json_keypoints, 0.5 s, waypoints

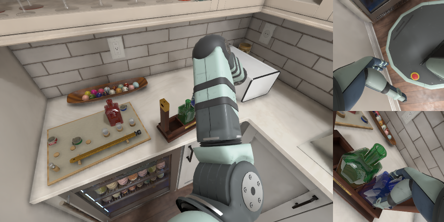R 322 -629 1026, -2 -2 -100, 95 -31 -1, 73, tips 13 0 105, 18 85 105, 3 84 105, -11 84 102. L 27 189 481, -61 0 -79, -79 0 61, 81, tips 13 10 103, 18 -89 104, 3 -89 105, -11 -90 102. Base. Head -52 45. Camera 102 -67 1562, 43 -55 -71, -79 -61 0
{"right": {"points": [323.6, -626.7, 1146.4, 277.5, -614.4, 1027.0, 365.6, -643.4, 1026.0], "thumb": [13.0, -0.5, 104.7], "index": [17.5, 85.3, 105.2], "middle": [3.0, 84.5, 105.2], "ring": [-11.0, 84.3, 102.0]}, "left": {"points": [99.9, 188.7, 576.1, -12.9, 188.7, 511.3, 67.0, 188.9, 450.2], "thumb": [12.6, 10.3, 103.3], "index": [17.7, -89.0, 104.3], "middle": [3.4, -89.5, 105.3], "ring": [-10.5, -90.1, 102.1]}, "base": [0.0, 0.0, 0.000], "head": [-0.910, 0.792]}

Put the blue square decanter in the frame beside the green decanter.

{"right": {"points": [323.2, -625.9, 1146.5, 274.4, -612.6, 1027.2, 367.5, -643.3, 1025.9], "thumb": [13.0, -5.4, 104.7], "index": [17.5, 87.1, 105.1], "middle": [3.2, 85.0, 105.2], "ring": [-10.1, 85.4, 102.0]}, "left": {"points": [99.8, 188.7, 576.1, -13.0, 188.7, 511.3, 66.9, 188.8, 450.2]}}
